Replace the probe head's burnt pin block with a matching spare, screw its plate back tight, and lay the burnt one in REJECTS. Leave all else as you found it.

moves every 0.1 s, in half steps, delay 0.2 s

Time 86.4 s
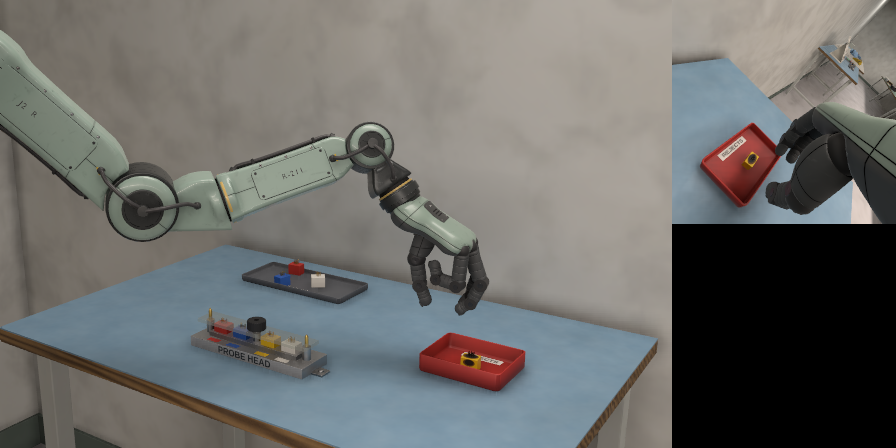C516 R541617558499600500593501462039t520527649i531585650m508586650r487548579e429575547

hold
hold
R500500500
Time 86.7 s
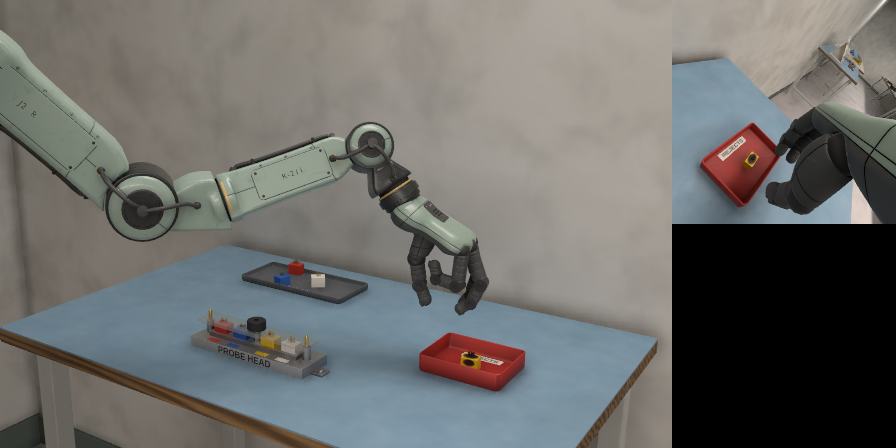C516 R541616558499600500593501462039t520527649i531585650m508586650r487548579e429575547

done
